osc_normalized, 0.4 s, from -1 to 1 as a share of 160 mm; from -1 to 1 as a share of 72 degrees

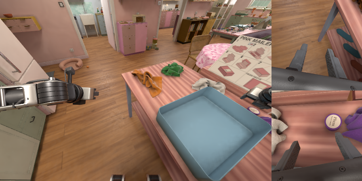R 436 -659 910, 38 -46 -80, -79 -61 -2, 76. L 437 224 979, 68 -3 -74, -5 -100 -1, 40. Base. Head 0 45. Camera 121 0 1317, 71 0 -71, 0 -100 0

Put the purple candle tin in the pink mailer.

[-0.064, -0.369, -0.211, -0.006, 0.011, -0.085, -0.38, 0.000, 0.000, 0.000, 0.000, 0.000, 0.000, 0.27, 0.000, 0.000, 0.000, 0.000, 0.000]
